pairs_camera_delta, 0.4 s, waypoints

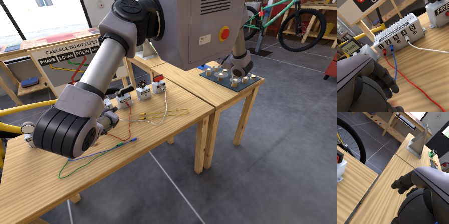R 157 -374 1162, 6 78 62, -57 -48 66, 96, tips 15 -12 123, 26 106 124, 5 106 125, -16 106 122, -40 102 103. L -344 102 822, 10 77 64, 74 37 -56, 22, tips 15 -28 124, 22 -66 125, 5 -65 125, -11 -40 66, -27 -38 59. Base. Camera 672, -7 -77 -63

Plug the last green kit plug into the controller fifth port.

R: thumb thumb_x=+0 thumb_y=+0 thumb_z=+0 index index_x=+0 index_y=+0 index_z=+0 middle middle_x=+0 middle_y=+0 middle_z=+0 ring ring_x=+0 ring_y=+0 ring_z=+0 little little_x=+0 little_y=+0 little_z=+0 | L: position x=-1 y=+0 z=+0 rotation rx=+0.0 ry=-0.3 rz=-0.3 grip=+1 thumb thumb_x=+0 thumb_y=+0 thumb_z=+0 index index_x=+0 index_y=+0 index_z=+0 middle middle_x=+0 middle_y=+0 middle_z=+0 ring ring_x=+0 ring_y=+0 ring_z=+0 little little_x=+0 little_y=+0 little_z=-1 | base forward=-34 left=+10 turn_left=-3.4
